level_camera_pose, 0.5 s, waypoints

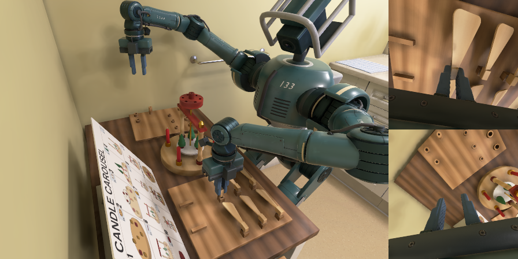R -210 295 848, 0 100 0, 100 0 -9, 30. L 94 528 464, 3 100 -5, 90 0 43, 11. Base. Camera 1388, 1 55 83, 100 -2 0
R448574462500600500600500491030 L523632366503600495590500543011 B500500500

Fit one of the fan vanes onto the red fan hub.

L501600383503600498562500578007
